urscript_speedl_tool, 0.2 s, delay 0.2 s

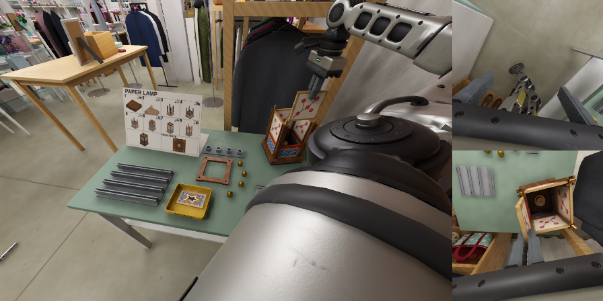R 293 229 501, 0 100 0, -12 0 99, 5. L -410 242 -259, 0 100 0, -20 0 98, 110. Base. Head -50 45. Camera 574, 0 71 71, 100 0 0

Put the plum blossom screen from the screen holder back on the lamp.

speedl(in_tool([0.001, 0.000, 0.042, 0.00, 0.00, 0.00]), a=5) # right
rq_move(255) # right
speedl(in_tool([0.000, 0.000, 0.000, 0.00, 0.00, 0.00]), a=5) # left
rq_move(0) # left
set_base([0.000, 0.000, 0.00])
set_head([0.00, 0.00])
